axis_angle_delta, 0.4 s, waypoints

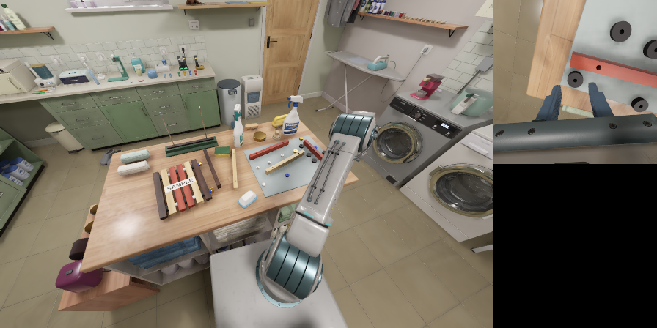R 450 -522 66, 0 1 -100, 88 48 1, 39. Base. Head -14 48. Camera 0 131 726, 65 -16 -74, -24 -97 0

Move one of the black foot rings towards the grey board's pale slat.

position: 0.1 0.1 -4.4
base: 0.0 0.0 0.0
